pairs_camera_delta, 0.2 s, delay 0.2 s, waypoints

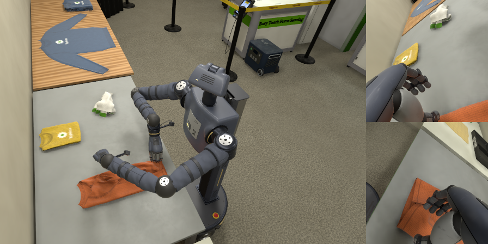R -145 193 1425, -11 65 75, 22 75 -62, 50, tips 15 14 124, 21 79 125, 4 79 125, -12 80 121, -28 82 110. L -426 222 1355, -18 60 78, 53 73 -44, 45, tips 15 -17 124, 21 -77 125, 4 -77 125, -12 -77 122, -28 -79 109. Base. Camera 2026, 8 -72 -69

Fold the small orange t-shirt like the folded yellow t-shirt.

R: position x=-14 y=-9 z=+1 rotation rx=+0.3 ry=-0.1 rz=-0.2 grip=-1 thumb thumb_x=+0 thumb_y=+0 thumb_z=+0 index index_x=+0 index_y=+0 index_z=+0 middle middle_x=+0 middle_y=+0 middle_z=+0 ring ring_x=+0 ring_y=+0 ring_z=+0 little little_x=+0 little_y=+0 little_z=+0 | L: position x=+0 y=+9 z=-15 rotation rx=+0.2 ry=+0.1 rz=+0.2 grip=-1 thumb thumb_x=+0 thumb_y=+0 thumb_z=+0 index index_x=+0 index_y=+0 index_z=+0 middle middle_x=+0 middle_y=+0 middle_z=+0 ring ring_x=+0 ring_y=+0 ring_z=+0 little little_x=+0 little_y=+0 little_z=+0 | base forward=+0 left=+0 turn_left=-0.1
